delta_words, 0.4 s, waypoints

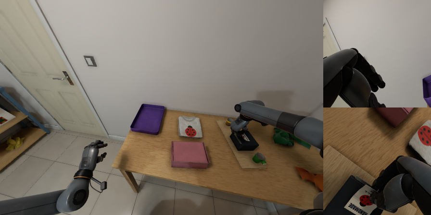R 525 596 431, 57 82 1, -82 57 -1, 0, tips 17 40 122, 24 52 124, 6 54 123, -13 40 64. L -305 525 302, 3 57 82, 10 82 -57, 34, tips 11 1 123, 24 -48 124, 6 -51 124, -13 -49 121. Base. Camera 1486, 0 65 76, 100 0 0

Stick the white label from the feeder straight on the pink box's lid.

R right 32 up 61 away 1t501506498i500497499m500496499r500500495 L right 0 close 1t500500500i500500500m500500500r500500500 B500500500
